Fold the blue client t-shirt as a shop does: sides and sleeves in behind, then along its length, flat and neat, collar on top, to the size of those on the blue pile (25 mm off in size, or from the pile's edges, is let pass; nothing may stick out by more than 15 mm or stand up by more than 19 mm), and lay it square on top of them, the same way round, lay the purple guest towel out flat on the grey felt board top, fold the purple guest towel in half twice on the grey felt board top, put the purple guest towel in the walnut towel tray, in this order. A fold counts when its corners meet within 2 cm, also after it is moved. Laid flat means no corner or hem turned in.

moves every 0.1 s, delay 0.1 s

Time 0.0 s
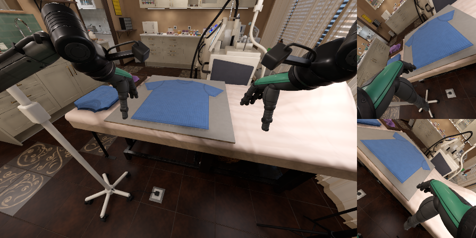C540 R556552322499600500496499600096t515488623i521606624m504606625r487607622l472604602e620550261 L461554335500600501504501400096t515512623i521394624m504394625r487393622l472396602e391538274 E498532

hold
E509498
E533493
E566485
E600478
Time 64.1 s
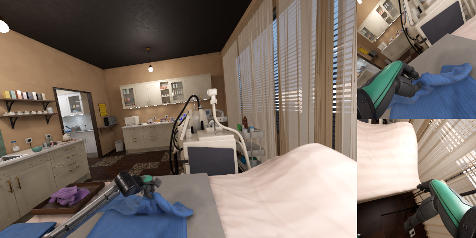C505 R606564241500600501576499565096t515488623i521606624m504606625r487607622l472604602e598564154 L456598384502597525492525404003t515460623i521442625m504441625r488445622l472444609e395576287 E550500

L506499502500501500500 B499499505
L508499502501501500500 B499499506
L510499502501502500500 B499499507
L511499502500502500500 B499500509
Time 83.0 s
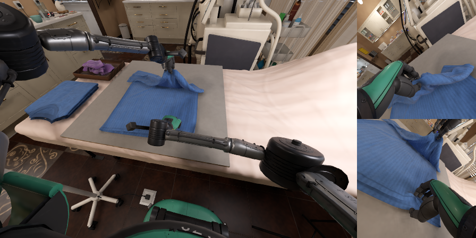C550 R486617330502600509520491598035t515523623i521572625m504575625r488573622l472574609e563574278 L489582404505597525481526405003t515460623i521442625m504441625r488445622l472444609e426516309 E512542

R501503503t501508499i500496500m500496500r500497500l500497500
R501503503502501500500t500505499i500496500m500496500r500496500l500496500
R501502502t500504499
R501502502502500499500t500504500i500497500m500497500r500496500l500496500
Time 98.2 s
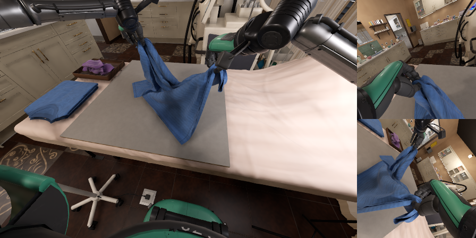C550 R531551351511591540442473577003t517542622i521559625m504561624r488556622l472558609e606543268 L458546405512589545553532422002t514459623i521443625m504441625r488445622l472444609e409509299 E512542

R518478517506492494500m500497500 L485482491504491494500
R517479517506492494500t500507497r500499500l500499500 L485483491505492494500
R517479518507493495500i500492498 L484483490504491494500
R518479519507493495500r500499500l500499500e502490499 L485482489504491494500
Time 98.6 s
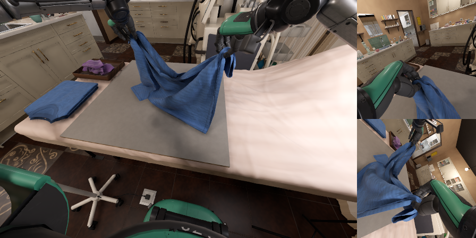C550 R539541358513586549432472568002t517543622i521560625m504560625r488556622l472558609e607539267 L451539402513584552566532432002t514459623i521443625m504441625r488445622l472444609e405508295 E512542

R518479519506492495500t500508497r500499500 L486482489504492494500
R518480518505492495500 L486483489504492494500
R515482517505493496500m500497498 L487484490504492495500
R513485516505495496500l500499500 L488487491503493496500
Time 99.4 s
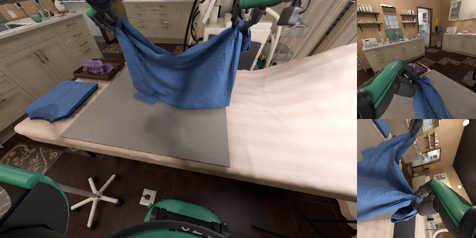C550 R551527372513577563418473550002t517543622i521559626m504559624r488555622l472556609e606534268 L441527396513577563582527449002t514459623i521443625m504441625r488445622l472444609e398507289 E512542

hold
hold
hold
hold
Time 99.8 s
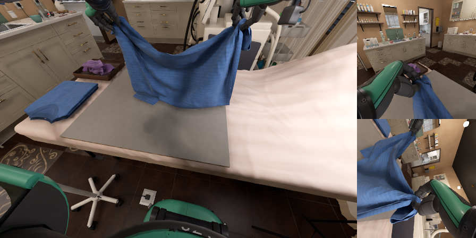C550 R551527372513576563418473550002t517542622i521559626m504559625r488555622l472556609e606534269 L441527395513577563582527450002t514459623i521443625m504441625r488445622l472444609e398507289 E512542

R501498499 L500498499
R500494499e497500501 L500494499e498504501
R500488499e495497501 L500487498e497505503
R499482498e493490500 L499482498501500500500e498501502
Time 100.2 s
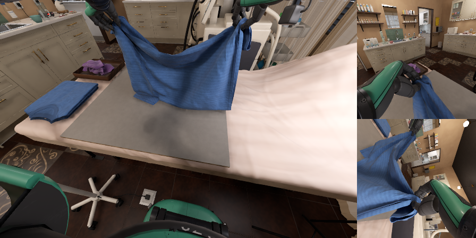C550 R551527373513576563418473550002t517542622i521559626m504559625r488555622l472556609e605535269 L441527395513577563582527450002t514459623i521443625m504441625r488445622l472444609e398508290 E512542

R500477498e492485499 L499478498e500496502
R500472498e491481499 L499473498e502492502
R500471499e491479500 L500470499e503490502
R500476499e493481499 L500476500e503489501
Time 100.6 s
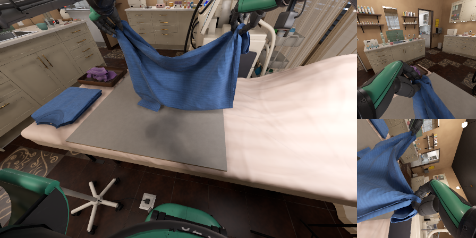C548 R552526376513576563418473550002t517542622i521559626m504559625r488555622l472556609e603538273 L442526399513576563582528450002t514459623i521443625m504441625r488445622l472444609e399516294 E512542

R500480500e494483498 L500480501e503489501
R500480500e494482498 L501480500e503487500
R500479500e495481498 L501479500e503486500
R500480500e496482498 L500481499e503487500
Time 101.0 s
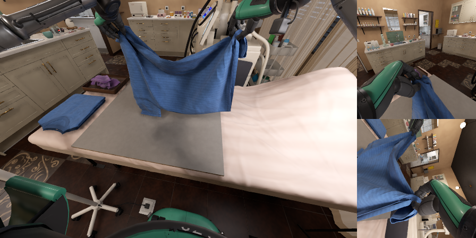C546 R553526379513576563418473550002t517542622i521559626m504559625r488555622l472556609e601540276 L443526402513576563582527450002t514459623i521443625m504441625r488445622l472444609e401521298 E512542

R500484500e496485498 L500483499e502489500
R500483500e496484498 L500483500e502489500
R500482500e496483498 L500482501e503488500
R500481500e496483498 L500482500e503488500
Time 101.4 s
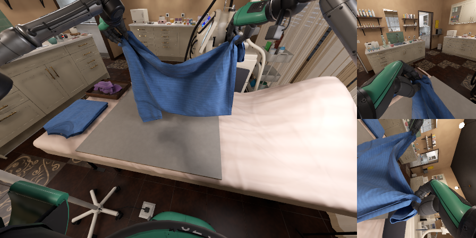C545 R553527382513576563418473550002t517542622i521559626m504559625r488555622l472556609e599541278 L443527405513576563582527450002t514459623i521443625m504441625r488445622l472444609e403524301 E512542

R500482499e496483498 L500482499e503487500
R500480499e495481499 L500479500e503486500
R500479500e495480499 L500478500e504486501
R500479500e495480499 L501479500e504487501
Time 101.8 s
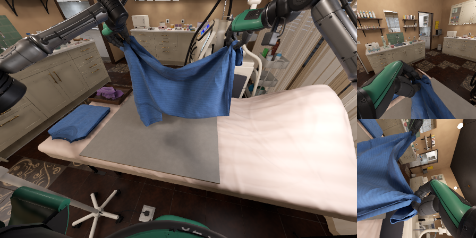C543 R554528384513576563418473550002t517542622i521559626m504559625r488555622l472556609e598543279 L444529407513576563582527450002t514459623i521443625m504441625r488445622l472444609e405528303 E512542

R500478500e495479499 L501478500e505487501
R501477500e495479500 L500477500e505487502
R501479500e495481500 L500479500e505489502
R500483500e496483499 L500484500e505492502
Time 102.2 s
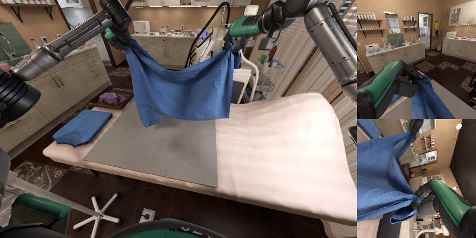C542 R554530386513576563418473550002t517542622i521559626m504559625r488555622l472556609e596544281 L444530409513576563582527450002t514459623i521443625m504441625r488445622l472444609e407533306 E512542

R500488500e497488499 L500488500e505497502
R500494500e497495500 L500493500500500500500e505504503
Re497501501 Le504507503
L500500500
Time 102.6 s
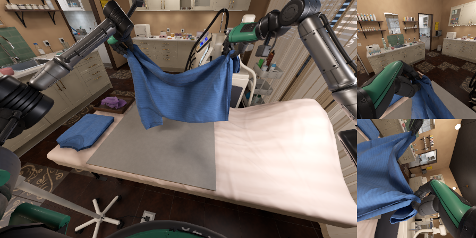C542 R555533387513576563418473550002t517542622i521559626m504559625r488555622l472556609e595547282 L444533411513576563582527450002t514459623i521443625m504441625r488445622l472444609e409540308 E512542

hold
hold
hold
hold
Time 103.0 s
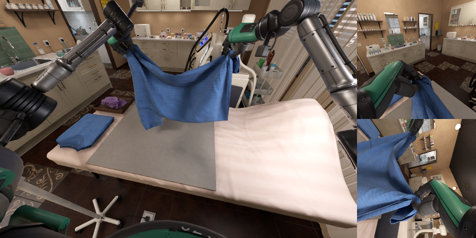C542 R555533387513576563418473550002t517542622i521559626m504559625r488555622l472556609e595548282 L444533411513576563582527450002t514459623i521443625m504441625r488445622l472444609e410541307 E512542

E499498
E493487
E485474
E482469
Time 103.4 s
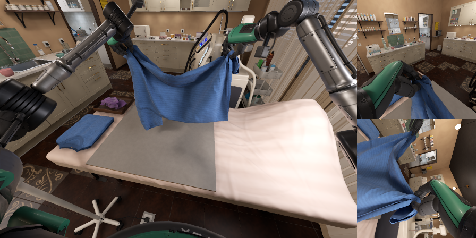C541 R554533388513576563418473550002t517542622i521559626m504559625r488555622l472556609e595548282 L443533410513576563582527450002t514459623i521443625m504441625r488445622l472444609e409541307 E512541

hold
hold
hold
R500499500
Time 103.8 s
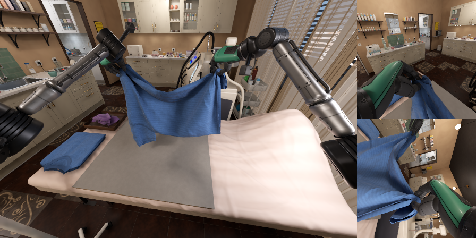C535 R544535390509576564415473545002t517542622i521559626m504559625r488555622l472556609e591550287 L433535405509576564585527456002t514459623i521443625m504441625r488445622l472444609e405543300 E508535

hold
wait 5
B505499500
B512498501
B520496502
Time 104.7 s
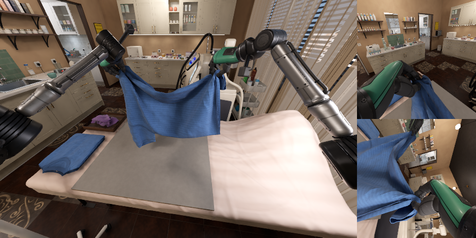C535 R544534390509576564415473544002t517542622i521559626m504559625r488555622l472556609e591550288 L432535405509576564585527456002t514459623i521443625m504441625r488445622l472444609e405543301 E508535

L502502505499500500500 B527495502
B532494501
B534494502
B534494502
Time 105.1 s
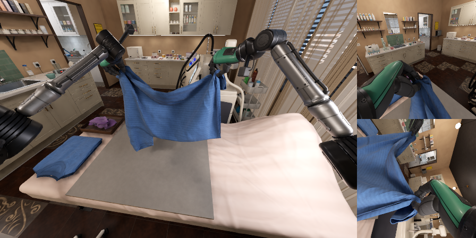C535 R544534390509576564415473544002t517542622i521559626m504559625r488555622l472556609e591550288 L432535405509577564585527456002t514459623i521443625m504441625r488445622l472444609e405543301 E508535

B531495502
B527496501
B520496501
B513497501
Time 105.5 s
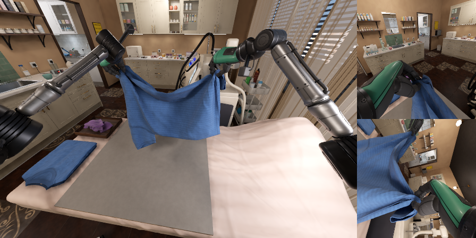C535 R544535390509577564415473545002t517542622i521559626m504559625r488555622l472556609e591550287 L432535405509577563585527456002t514459623i521443625m504441625r488445622l472444609e404543300 E508535

hold
hold
hold
hold
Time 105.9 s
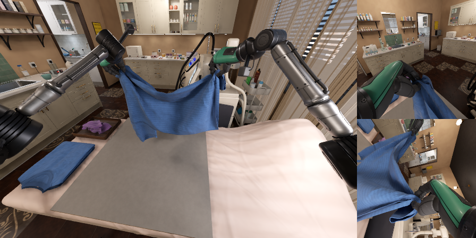C535 R544535390509577564415473545002t517542622i521559626m504559625r488555622l472556609e591550287 L432535405509577563585527456002t514459623i521443625m504441625r488445622l472444609e404543300 E508535

hold
hold
hold
hold
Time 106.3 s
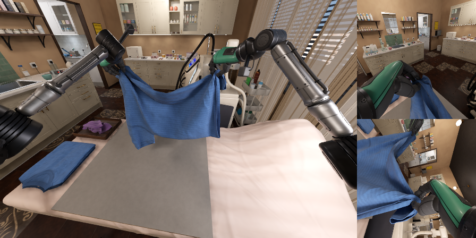C535 R544535390509576564415473544002t517542622i521559626m504559625r488555622l472556609e591550287 L432535405509577564585527456002t514459623i521443625m504441625r488445622l472444609e405543300 E508535

hold
hold
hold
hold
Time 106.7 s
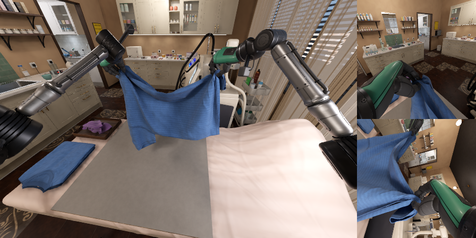C535 R544535390509576564415473544002t517542622i521559626m504559625r488555622l472556609e591550287 L432535405509577564585527456002t514459623i521443625m504441625r488445622l472444609e405543300 E508535

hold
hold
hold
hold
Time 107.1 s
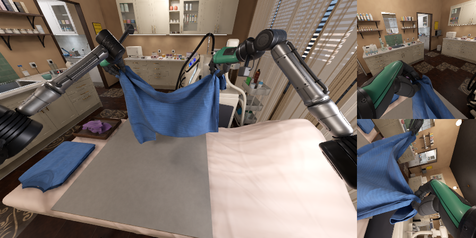C535 R544535390509576564415473544002t517542622i521559626m504559625r488555622l472556609e591550287 L432535405509577564585527456002t514459623i521443625m504441625r488445622l472444609e405543300 E508535

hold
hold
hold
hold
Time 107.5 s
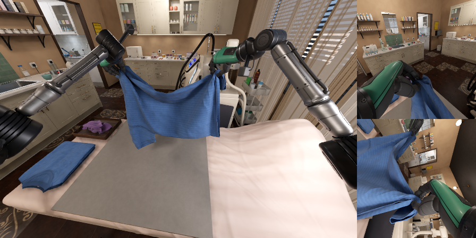C535 R544535390509576564415473544002t517542622i521559626m504559625r488555622l472556609e591550287 L432535405509577564585527456002t514459623i521443625m504441625r488445622l472444609e405543300 E508535

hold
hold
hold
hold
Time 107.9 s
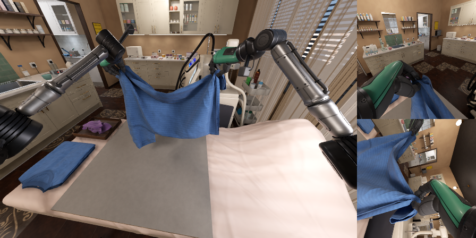C535 R544535390509576564415473544002t517542622i521559626m504559625r488555622l472556609e591550287 L432535405509577564585527456002t514459623i521443625m504441625r488445622l472444609e405543300 E508535

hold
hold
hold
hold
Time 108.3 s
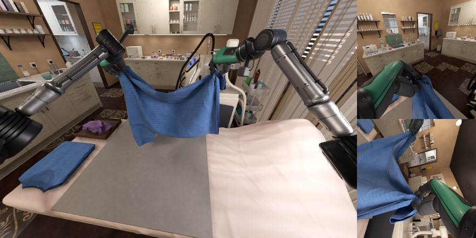C535 R544535390509576564415473544002t517542622i521559626m504559625r488555622l472556609e591550287 L432535405509577564585527456002t514459623i521443625m504441625r488445622l472444609e405543300 E508535

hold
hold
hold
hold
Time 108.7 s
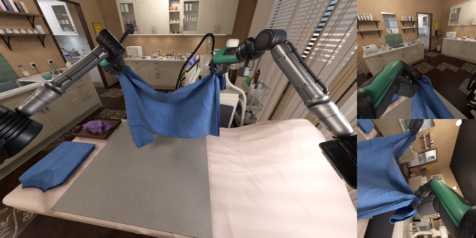C535 R544535390509576564415473544002t517542622i521559626m504559625r488555622l472556609e591550287 L432535405509577564585527456002t514459623i521443625m504441625r488445622l472444609e405543300 E508535

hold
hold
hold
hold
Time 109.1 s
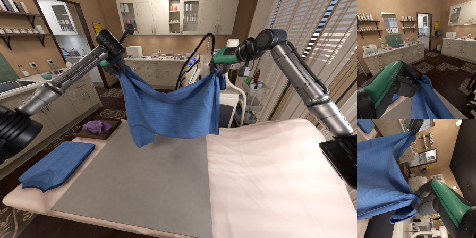C535 R544535390509576564415473544002t517542622i521559626m504559625r488555622l472556609e591550287 L432535405509577564585527456002t514459623i521443625m504441625r488445622l472444609e405543300 E508535

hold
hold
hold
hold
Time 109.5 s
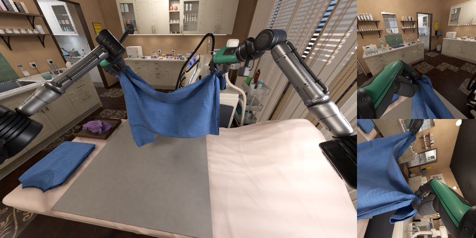C535 R544535390509576564415473544002t517542622i521559626m504559625r488555622l472556609e591550287 L432535405509577564585527456002t514459623i521443625m504441625r488445622l472444609e405543300 E508535

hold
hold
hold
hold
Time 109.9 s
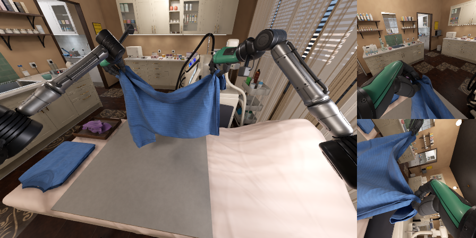C535 R544535390509576564415473544002t517542622i521559626m504559625r488555622l472556609e591550287 L432535405509577564585527456002t514459623i521443625m504441625r488445622l472444609e405543300 E508535

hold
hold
R500500500
R499500502501500500500 L499500502501500500500
R499500505502500500500 L497500506502500500500
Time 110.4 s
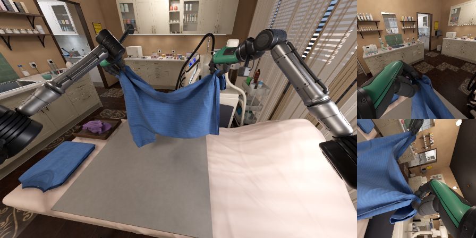C535 R544535390509576564415473544002t517542622i521559626m504559625r488555622l472556609e591550287 L432535405509577564585527456002t514459623i521443625m504441625r488445622l472444609e405543300 E508535

R498500509504500500500 L495500510504500500500
R497500513505501500500 L493500513505501500500
R496501515506501499500 L492501517506501500500
R495500517506500499500 L491501519506501499500
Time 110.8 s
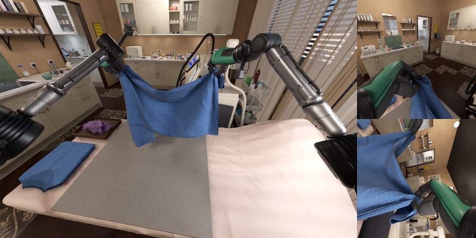C535 R543535395509573568415470544002t517543622i521559626m504559625r488555622l472556609e589550288 L430535410509573568585530457002t514459623i521443625m504441625r488445622l472444609e405543300 E508535

R495501518507500500500 L490501519507501499500
R495501518507501500500 L489500519507500500500
R495502518507501500500 L490500520508500500500
R496500518507501499500 L491500520508500500500
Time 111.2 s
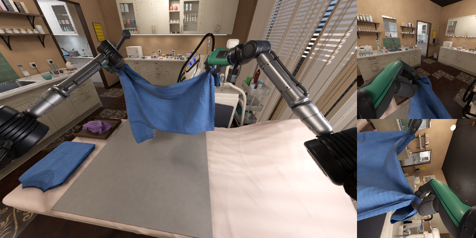C535 R541535402510566574415467541002t517543622i521559626m504559625r488555622l472556609e585551290 L426535419510566574585533459002t514459623i521443625m504441625r488445622l472444609e406545301 E508535

R496501518507500499500 L491501519507501499500
R495500518507500500500 L490500519507501499500
R495501518507501500500 L490500519507501500500r500501500
R495500518508501500500 L490500519508500500500
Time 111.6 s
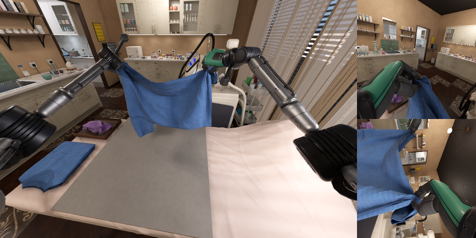C535 R539535411511559580415464538002t517543622i521559626m504559625r488555622l472556609e581550292 L422536428512558580585536461002t514459623i521443625m504441625r488445622l472444609e409546303 E508535

R496501518508501499500 L490500519508500500500
R496501518507500499500 L491500520507500499500i499507498
R495501518507500500500 L490500520507500499500
R496500518507501500500 L490500520507501500500
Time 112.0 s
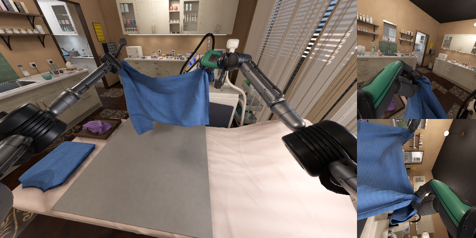C535 R537536419512550586415461535002t517543622i521559626m504559625r488555622l472556609e575549294 L418536436513550586585539464002t514459623i521443625m504441625r488445622l472444609e414546305 E508535

R496500516507501500500 L491500518507501500500t502491497
R496500514506500500500 L493500515506500500500
R497500510504500500500 L495500510505500500500
R499499507503501500500 L496500507503500500500
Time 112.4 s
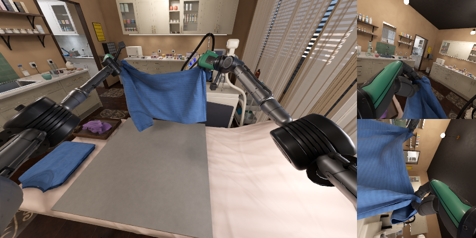C535 R535536426513542590415457532002t517543622i521559626m504559625r488555622l472556609e568547296 L415536444514542590584542467002t514459623i521443625m504441625r488445622l472444609e422543309 E508535

Ll500501500
R499499500
L500499499
hold
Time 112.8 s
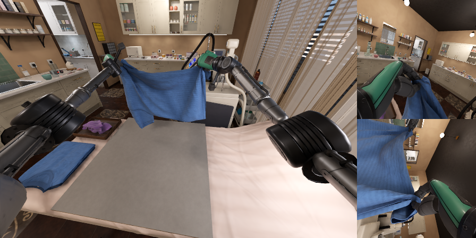C535 R535536427514541590416457532002t517543622i521559626m504559625r488555622l472556609e565545297 L414536445514541590584543468002t514459623i521443625m504441625r488445622l472445609e425542310 E508535

hold
Lm500503499
hold
R501499499
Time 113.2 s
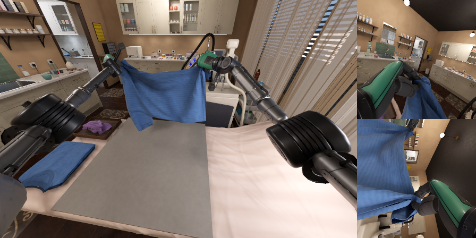C535 R535536427514541590416457532002t517543622i521559626m504559625r488555622l472556609e565545297 L414536445514541590584543468002t514459623i521443625m504441625r488445622l472445609e426542310 E508535

L501498499
hold
hold
hold
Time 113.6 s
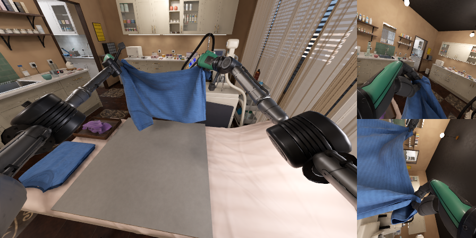C535 R535536427514541590416457532002t517543622i521559626m504559625r488555622l472556609e565545297 L414536445514541590584543468002t514459623i521443625m504441625r488445622l472445609e426542310 E508535

hold
hold
hold
hold
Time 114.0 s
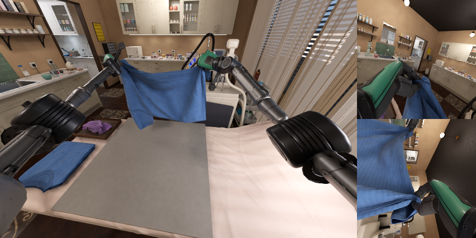C535 R535536427514541590416457532002t517543622i521559626m504559625r488555622l472556609e565545297 L414536445514541590584543468002t514459623i521443625m504441625r488445622l472445609e426542310 E508535

hold
hold
hold
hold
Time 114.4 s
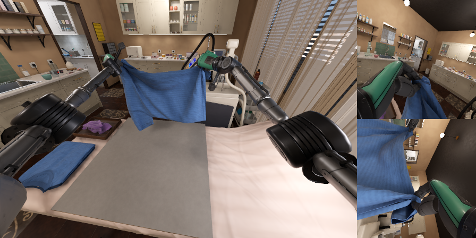C535 R535536427514541590416457532002t517543622i521559626m504559625r488555622l472556609e565545297 L414536445514541590584543468002t514459623i521443625m504441625r488445622l472445609e426542310 E508535

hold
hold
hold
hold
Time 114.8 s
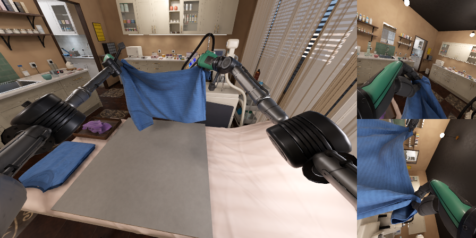C535 R535536427514541590416457532002t517543622i521559626m504559625r488555622l472556609e565545297 L414536445514541590584543468002t514459623i521443625m504441625r488445622l472445609e425542310 E508535

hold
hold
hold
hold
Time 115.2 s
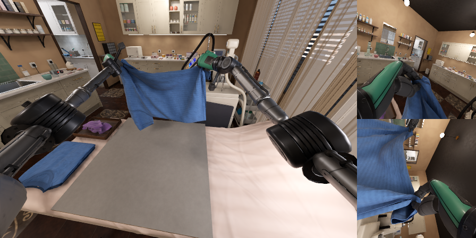C535 R535536427514541590416457532002t517543622i521559626m504559625r488555622l472556609e565545297 L414536445514541590584543468002t514459623i521443625m504441625r488445622l472445609e426542310 E508535

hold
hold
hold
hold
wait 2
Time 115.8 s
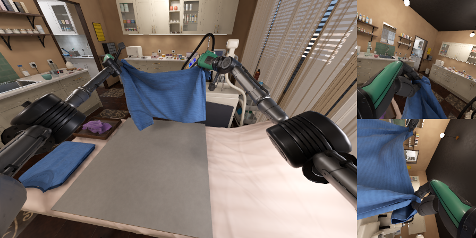C535 R535536427514541590416457532002t517543622i521559626m504559625r488555622l472556609e565545297 L414536445514541590584543468002t514459623i521443625m504441625r488445622l472445609e426542310 E508535

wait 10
R501503499499500499500 L499503499
R502507499 L499508499499500499500
R503514499498499499500 L498514499497499499500
R503519497497499499500 L497518498496499499500
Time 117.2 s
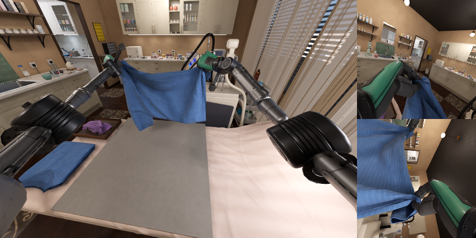C535 R535537427514542590415458533002t517543622i521559626m504559625r488555622l472556609e565546297 L414537445514541590585542468002t514459623i521443625m504441625r488445622l472445609e425543310 E508535

R502524495495499499500 L496523496496499499500
R501524492494499499500 L495525493495499499500e487509495
R500522486493498498500 L495523487494498498500
R498518480494498498500 L496519481493498497500
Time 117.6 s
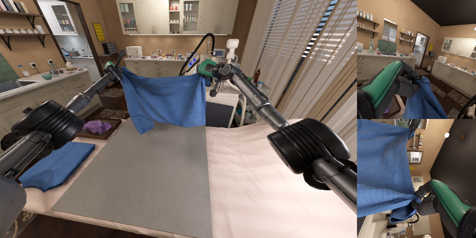C535 R536547425513547587414461534002t517543622i521559626m504559625r488555622l472556609e567550295 L412547444513546588586539466002t514459623i521443625m504441625r488445622l472445609e423546309 E508535

R497516476494498498500 L497515477493499498500
R496514474494498498500 L497513475494499499500
R496514474495499499500 L497514474495499499500
R496515475495499499500e519514489 L497515475495499498500
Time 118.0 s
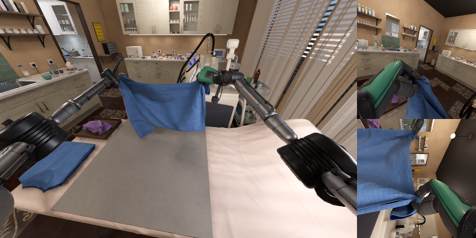C535 R535554416512554583412467534002t517543622i521559626m504559625r488555622l472556609e576558292 L411554435512554583588533465002t514459623i521443625m504441625r488445622l472445609e412551303 E508535

R497516477495498499500 L497516476495499498500
R497516478494498499500 L497517477494498499500
R497519478493498499500 L497518478494498499500
R497518479494498499500 L497518479494498499500
